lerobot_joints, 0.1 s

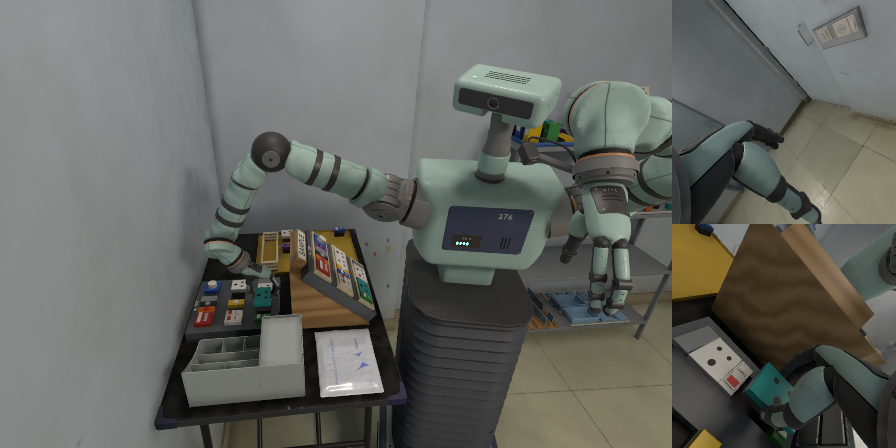R joints -28 125 -52 95 -17 74 -25, 104 -566 86, 0 0 -100, -23 97 0, 39, tips 12 13 104, 18 64 105, 3 65 105. L joints 136 40 -83 74 127 -105 97, 534 -7 502, 0 0 -100, -100 0 0, 81, tips 13 10 103, 18 -89 104, 3 -90 105. Torso joints 220. Base. Camera 956 -258 783, -88 -10 -47, -12 99 1
{"right_j1.pos": -28.4, "right_j2.pos": 125.2, "right_j3.pos": -51.6, "right_j4.pos": 95.0, "right_j5.pos": -17.2, "right_j6.pos": 73.8, "right_j7.pos": -24.6, "right_grip.pos": 49, "right_thumb_x.pos": 12.3, "right_thumb_y.pos": 12.5, "right_thumb_z.pos": 104.3, "right_index_x.pos": 17.6, "right_index_y.pos": 64.4, "right_index_z.pos": 105.1, "right_middle_x.pos": 3.0, "right_middle_y.pos": 64.8, "right_middle_z.pos": 105.2, "left_j1.pos": 135.6, "left_j2.pos": 39.7, "left_j3.pos": -82.5, "left_j4.pos": 74.1, "left_j5.pos": 127.4, "left_j6.pos": -105.1, "left_j7.pos": 97.3, "left_grip.pos": 100, "left_thumb_x.pos": 12.7, "left_thumb_y.pos": 10.3, "left_thumb_z.pos": 103.3, "left_index_x.pos": 17.8, "left_index_y.pos": -89.0, "left_index_z.pos": 104.3, "left_middle_x.pos": 3.4, "left_middle_y.pos": -89.5, "left_middle_z.pos": 105.3, "t1.pos": 220.3, "forward.pos": 0.0, "left.pos": 0.0, "turn_left.pos": 0.0}

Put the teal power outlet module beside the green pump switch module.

{"right_j1.pos": -28.6, "right_j2.pos": 124.2, "right_j3.pos": -50.9, "right_j4.pos": 94.6, "right_j5.pos": -17.8, "right_j6.pos": 73.2, "right_j7.pos": -24.0, "right_grip.pos": 31, "right_thumb_x.pos": 13.2, "right_thumb_y.pos": 34.6, "right_thumb_z.pos": 99.4, "right_index_x.pos": 16.9, "right_index_y.pos": 49.7, "right_index_z.pos": 102.2, "right_middle_x.pos": 3.3, "right_middle_y.pos": 56.2, "right_middle_z.pos": 103.2, "left_j1.pos": 135.7, "left_j2.pos": 39.6, "left_j3.pos": -82.5, "left_j4.pos": 74.1, "left_j5.pos": 127.5, "left_j6.pos": -105.1, "left_j7.pos": 97.3, "left_grip.pos": 100, "left_thumb_x.pos": 12.7, "left_thumb_y.pos": 10.3, "left_thumb_z.pos": 103.3, "left_index_x.pos": 17.8, "left_index_y.pos": -89.0, "left_index_z.pos": 104.3, "left_middle_x.pos": 3.4, "left_middle_y.pos": -89.5, "left_middle_z.pos": 105.3, "t1.pos": 220.3, "forward.pos": 0.1, "left.pos": -0.2, "turn_left.pos": 0.0}
